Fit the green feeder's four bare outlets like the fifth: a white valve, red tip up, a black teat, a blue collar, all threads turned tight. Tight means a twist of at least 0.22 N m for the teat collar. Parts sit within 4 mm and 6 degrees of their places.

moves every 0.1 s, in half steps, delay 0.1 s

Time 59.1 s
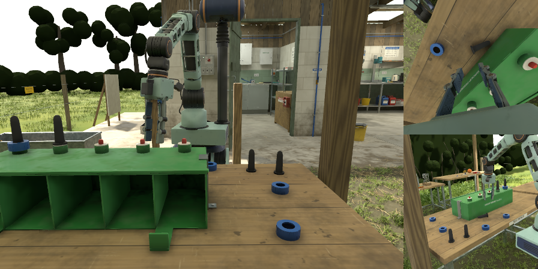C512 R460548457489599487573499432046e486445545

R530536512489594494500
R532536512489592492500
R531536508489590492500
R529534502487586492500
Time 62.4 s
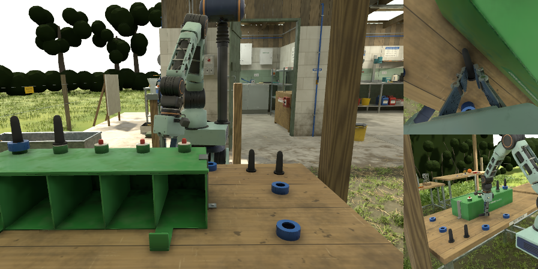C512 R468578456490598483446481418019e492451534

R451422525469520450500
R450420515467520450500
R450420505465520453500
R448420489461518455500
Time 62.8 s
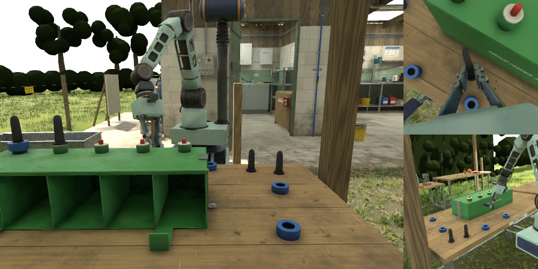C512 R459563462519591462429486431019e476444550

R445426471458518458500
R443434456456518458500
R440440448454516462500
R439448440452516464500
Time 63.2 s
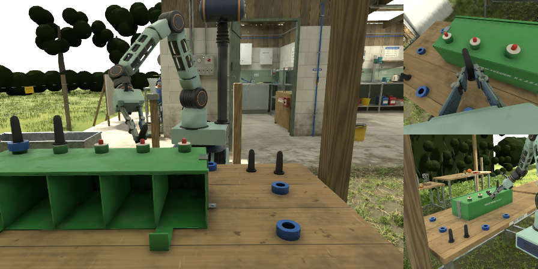C512 R446544457539561431416494447019e465445553

R440458434451516467500
R444472431451516471500
R448486431452516475500
R455498440457512480500
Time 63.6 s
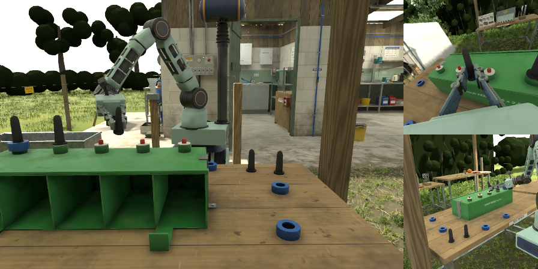C512 R433535444540523412409498458019e450454546

R467504454467510484500
R482504472480506491500
R496502486491502495500
R501502496
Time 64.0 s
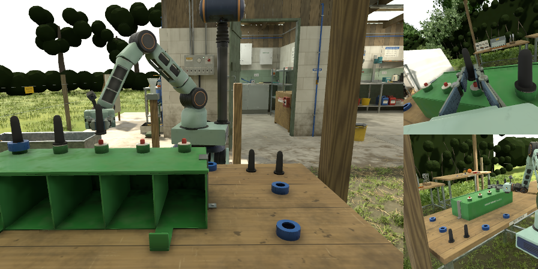C512 R425534434535496406406499465019e438467538

R502502500
hold
hold
R500512500
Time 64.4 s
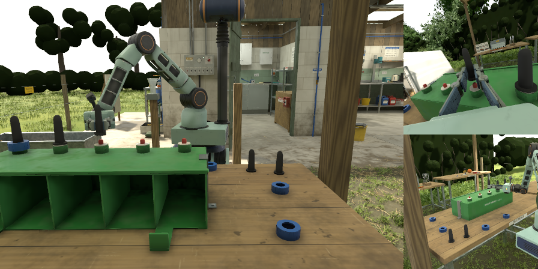C512 R425535433535495406406499465019e437468538

R502524502
R500530502
R500528500
R500522500
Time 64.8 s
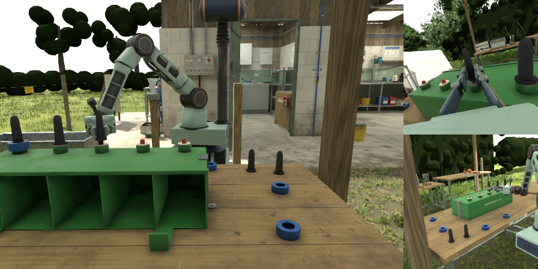C512 R425539434535495406406500465019e435470536

R502520500
R500520500
hold
hold
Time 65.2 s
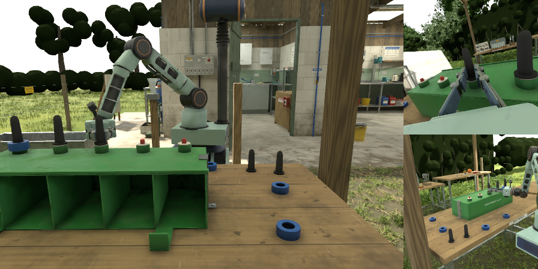C512 R425542434535494406406499465022e434473535

R502502500502500500524
hold
hold
hold
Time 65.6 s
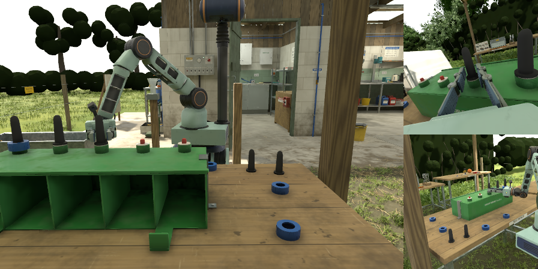C512 R425542434535495406406500465037e434472535

R500498500
hold
hold
hold
R494498527502498502506
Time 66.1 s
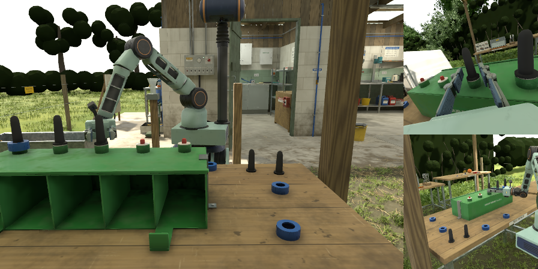C512 R425542434535495406406500465046e434472535

R496496555505494503500
R528496579511484505500
R569502583515472508500
R600510579520466511500
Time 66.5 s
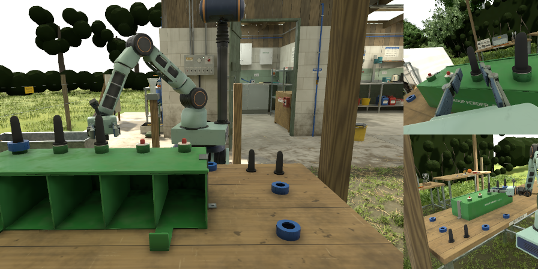C512 R425542441538498407407499463052e435468540

R617516566522464511500
R627520556520464513500
R628524550518464516500
R632526544518464516500
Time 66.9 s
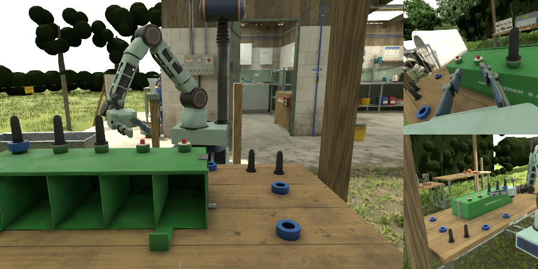C512 R450544458559516421420499440052e444458544

R633526541518464516500
R631526540517464518500
R631526540515462520500
R631524540515464520500
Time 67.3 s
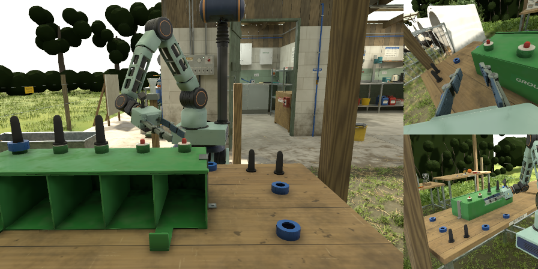C512 R474549466573531439435500424052e456452544

R629522538513466520500
R627520538511466523500
R627520538509466523500
R619518538507468521500
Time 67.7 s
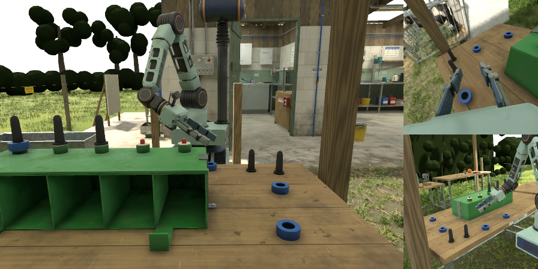C512 R503554475579548463458500409052e469447546

R610516535507470519500
R585512526504478516500
R561508517501484510500
R530502510501492504500
